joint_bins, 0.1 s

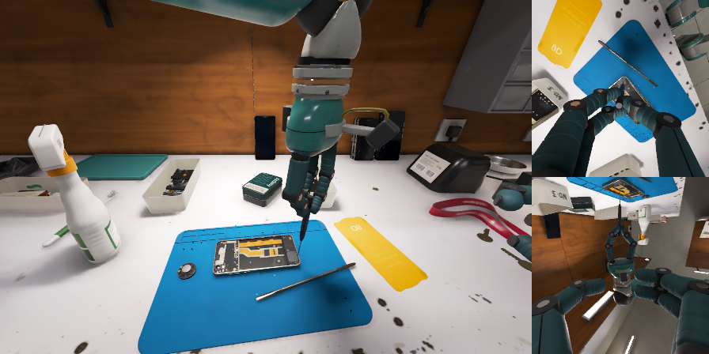R joints -15 49 3 120 -40 44 -5, 338 -223 932, 50 87 0, -87 50 -1, 33, tips 0 -26 130, 12 25 131, -12 24 131. L joints 97 23 -81 86 -94 81 -134, 432 -61 876, 1 0 -100, -79 61 0, 0, tips 0 9 145, 12 -7 147, -12 3 143. Torso joints 470. Base. Head -1 29. Camera 199 -1 1047, 88 -1 -48, -1 -100 0

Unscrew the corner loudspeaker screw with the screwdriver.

128 128 128 128 128 128 128 68 128 128 128 128 128 128 128 128 128 128 127 127 127 129 128 105 0 128 128 128 128 128 128 128 128 128 128 128 128 128 128 128
